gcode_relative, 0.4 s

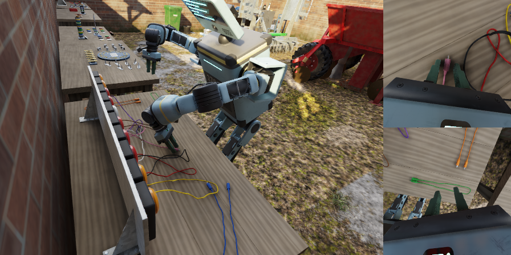R 384 -323 227, 8 2 -100, 42 -91 1, 32. L 438 173 16, -42 37 -82, 66 75 0, 32. Base. Camera 786 871 686, -43 -70 -57, -88 47 9

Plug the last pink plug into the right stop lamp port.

T2 G91 G1 X-0.1 Y-0.3 Z-0.4 A-0.2 B0.1 C0.0 S0.3
